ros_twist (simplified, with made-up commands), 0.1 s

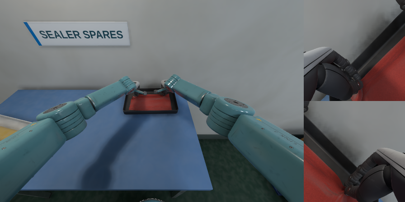R 727 -78 829, 14 0 -99, 99 9 14, 0, tips 15 37 123, 21 46 124, 5 45 124. L 715 98 828, 14 0 -99, -99 6 -14, 0, tips 18 -46 121, 20 -59 124, 4 -43 123. Base. Head 0 46. Camera 156 0 1346, 70 0 -72, 0 -100 0

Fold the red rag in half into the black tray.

right_twist: {linear: {x: -0.020, y: 0.002, z: 0.021}, angular: {x: 0.00, y: 0.00, z: 0.00}}
right_gripper: {position: 0.000}
right_thumb: {thumb_x: 0.000, thumb_y: 0.000, thumb_z: 0.000}
right_index: {index_x: 0.000, index_y: 0.000, index_z: 0.000}
right_middle: {middle_x: 0.000, middle_y: 0.000, middle_z: 0.000}
left_twist: {linear: {x: -0.019, y: 0.000, z: 0.030}, angular: {x: 0.00, y: 0.00, z: 0.00}}
left_gripper: {position: 0.000}
left_thumb: {thumb_x: 0.000, thumb_y: 0.000, thumb_z: 0.000}
left_index: {index_x: 0.000, index_y: 0.000, index_z: 0.000}
left_middle: {middle_x: 0.000, middle_y: 0.000, middle_z: 0.000}
cmd_vel: {linear: {x: 0.000, y: 0.000}, angular: {z: 0.00}}
head: {pan: 0.00, tilt: 0.00}
